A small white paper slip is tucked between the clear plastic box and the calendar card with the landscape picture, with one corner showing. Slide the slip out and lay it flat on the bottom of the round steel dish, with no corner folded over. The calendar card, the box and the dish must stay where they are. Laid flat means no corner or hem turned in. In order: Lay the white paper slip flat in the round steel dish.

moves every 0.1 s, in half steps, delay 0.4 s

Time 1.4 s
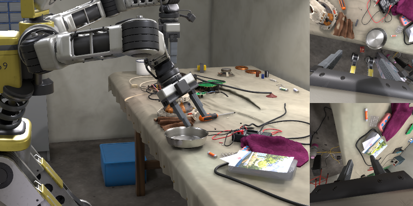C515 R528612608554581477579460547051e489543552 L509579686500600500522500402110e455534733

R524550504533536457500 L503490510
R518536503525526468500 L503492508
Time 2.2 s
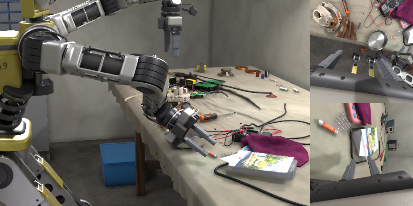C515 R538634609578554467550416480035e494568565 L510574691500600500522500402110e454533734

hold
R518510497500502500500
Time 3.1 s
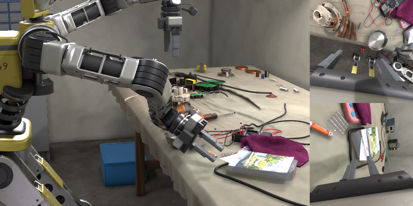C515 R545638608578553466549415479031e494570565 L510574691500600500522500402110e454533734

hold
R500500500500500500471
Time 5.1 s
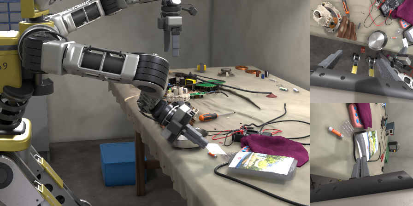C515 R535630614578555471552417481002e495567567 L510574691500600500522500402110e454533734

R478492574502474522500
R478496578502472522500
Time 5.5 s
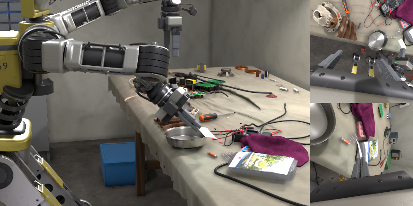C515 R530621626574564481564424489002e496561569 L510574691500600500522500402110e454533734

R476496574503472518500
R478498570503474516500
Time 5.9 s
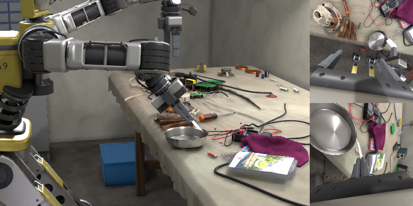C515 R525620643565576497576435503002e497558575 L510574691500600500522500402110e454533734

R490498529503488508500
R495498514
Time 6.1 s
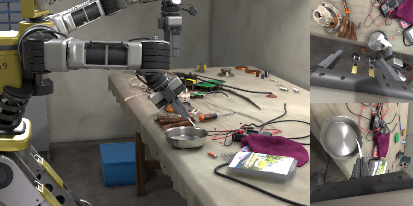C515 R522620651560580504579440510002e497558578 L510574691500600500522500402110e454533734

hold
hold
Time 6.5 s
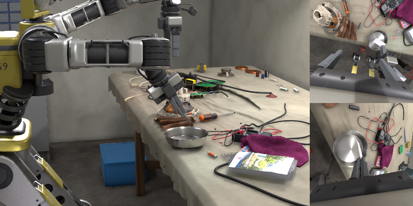C515 R520619659553584512582446519002e497557582 L510574691500600500522500402110e454533734

R500540498
R500554500
R498554500
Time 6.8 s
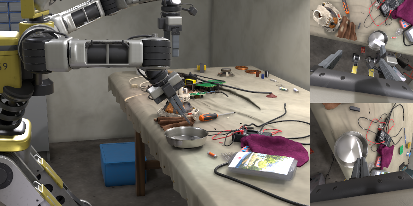C515 R520619659553584513582446519002e497557582 L510574691500600500522500402110e454533734

R494548496
R490538497
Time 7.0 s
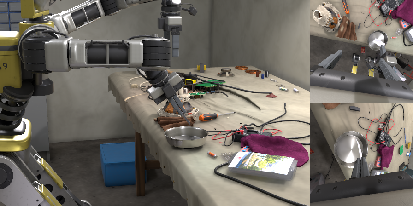C515 R520620659553584512582446519002e497558582 L510574691500600500522500402110e454533734

R488534497
R486532497
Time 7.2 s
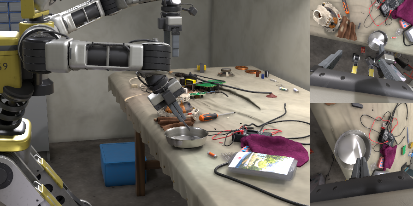C515 R520626659553584512582446519002e497561583 L510574691500600500522500402110e454533734

R486528497
R486526497
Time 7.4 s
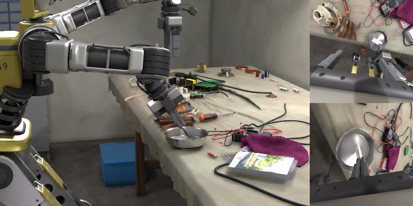C515 R519632659553584512582446519002e497564584 L510574691500600500522500402110e454533734

R492516497
hold
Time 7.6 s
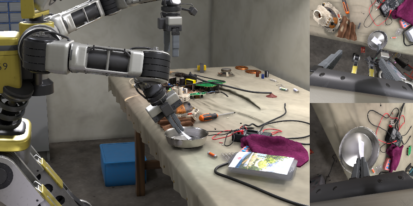C515 R518635659553584512582446519002e496566584 L510574691500600500522500402110e454533734

R500500500
hold
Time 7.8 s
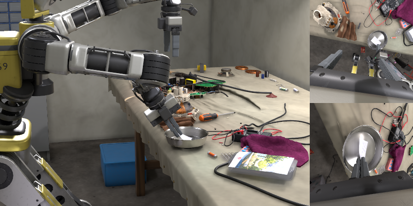C515 R516639658553584512582446519002e496568584 L510574691500600500522500402110e454533734

R500500500500500500511
hold
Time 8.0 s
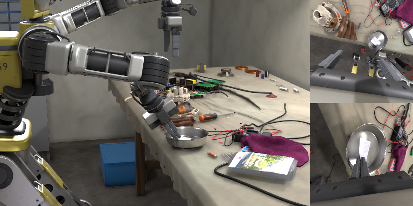C515 R515641658553584512582445519002e496570584 L510574691500600500522500402110e454533734

R500500500
hold
R498496500
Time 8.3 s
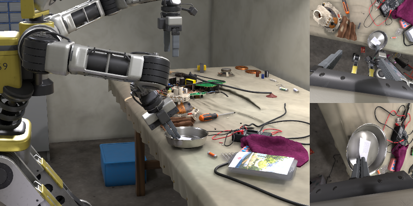C515 R515641658553584512582446519002e496570584 L510574691500600500522500402110e454533734

R492484499
R486468497
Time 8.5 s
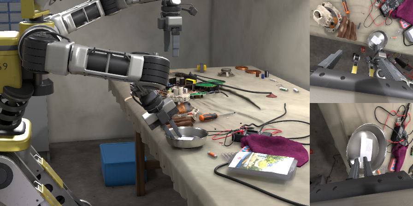C515 R515641658553584512582445519013e496570584 L510574691500600500522500402110e454533734

R480456496
R476448496498502500513
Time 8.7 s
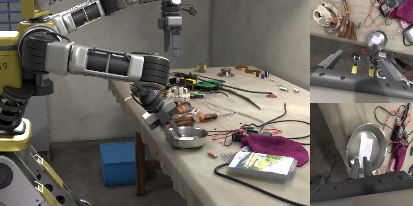C515 R515641658553584512582446519013e496570584 L510574691500600500522500402110e454533734

R476440496
R478434496500500500523
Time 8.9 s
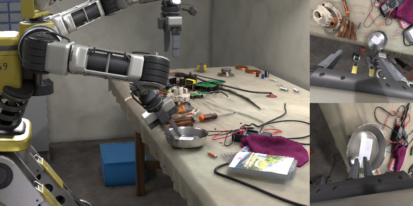C515 R514639658553584512582446519013e496569584 L510574691500600500522500402110e454533734

R480434496
R482438497500500500507
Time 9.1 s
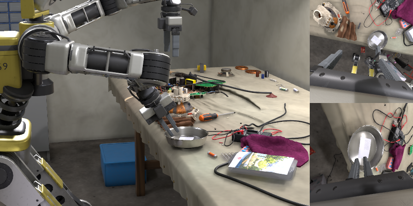C515 R512634657553584513582445519013e496567583 L510574691500600500522500402110e454533734

R488450499
R494466498
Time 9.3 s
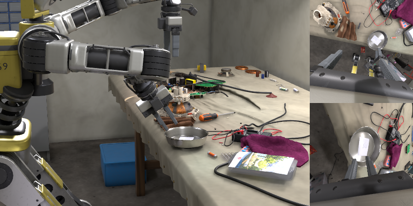C515 R509628657553584512582446519026e497563583 L510574691500600500522500402110e454533734

R498484498
hold
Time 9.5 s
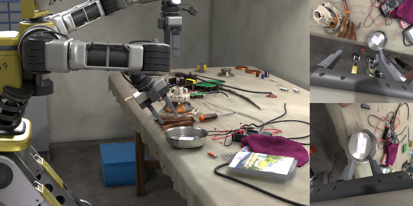C515 R507621657553584512582445519043e497559582 L510574691500600500522500402110e454533734

R500500500
hold
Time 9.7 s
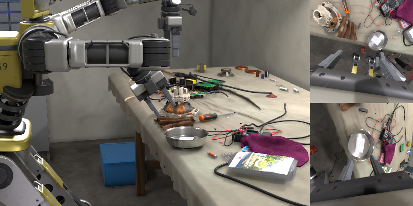C515 R506615656553584512582445519050e497556582 L510574691500600500522500402110e454533734

hold
hold
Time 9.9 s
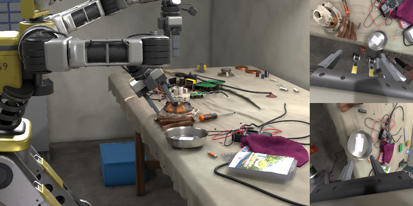C515 R505613656553584512582445519050e497555581 L510574691500600500522500402110e454533734

hold
hold
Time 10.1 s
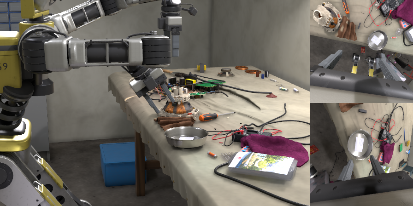C515 R505613656553584512582445519050e497555581 L510574691500600500522500402110e454533734

hold
hold
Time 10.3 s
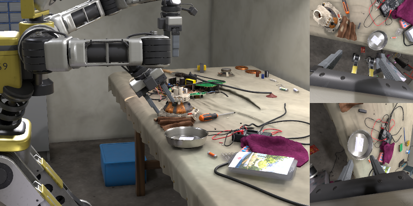C515 R505613656553584512582445519050e497555581 L510574691500600500522500402110e454533734

hold
hold
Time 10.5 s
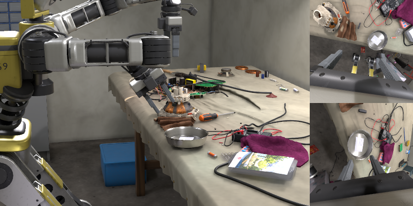C515 R505613656553584512582445519050e497555581 L510574691500600500522500402110e454533734

hold
hold
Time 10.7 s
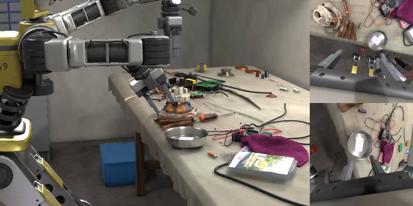C515 R505613656553584512582445519050e497555582 L510574691500600500522500402110e454533734

done
